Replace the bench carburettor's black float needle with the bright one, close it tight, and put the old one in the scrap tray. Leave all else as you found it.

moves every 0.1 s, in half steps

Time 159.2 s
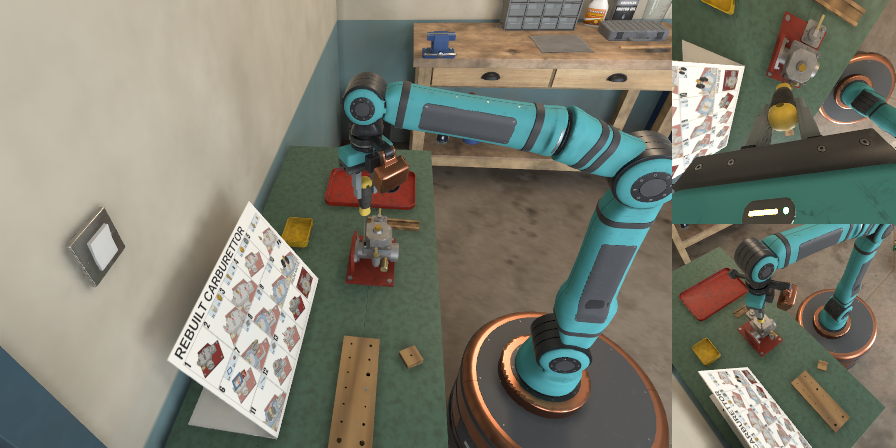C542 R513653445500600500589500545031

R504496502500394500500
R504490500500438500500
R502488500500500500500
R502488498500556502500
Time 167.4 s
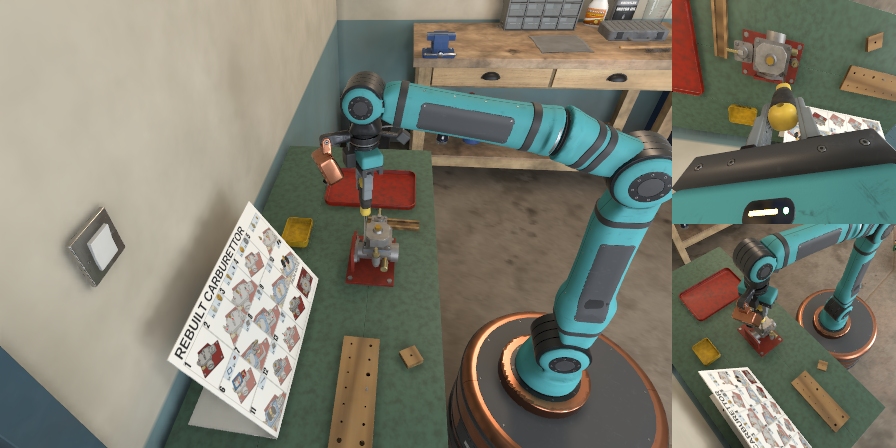C542 R513653445500600500529500404031

R504498498500368500500
R504498500500368500500
R504498500500370500500
R504498500500370500500
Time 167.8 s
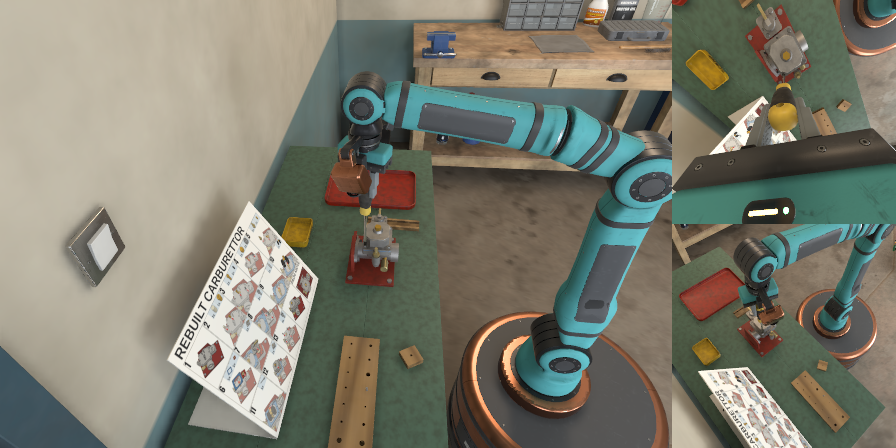C542 R513653445500600500593500463031

R504498500500376500500
R504494500500412500500
R502488500500462500500
R502488500500526502500
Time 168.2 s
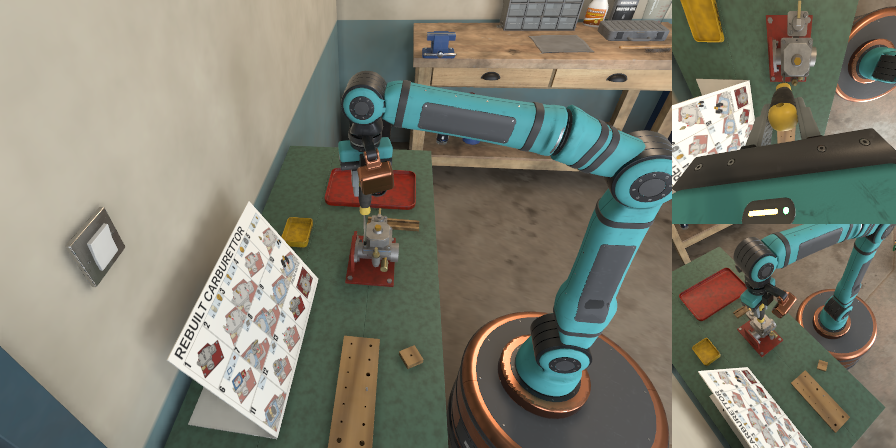C542 R513652445500600500600500508031

R502490500500576502500
R502496500500610500500
R500496500500626500500
R498498502500630500500
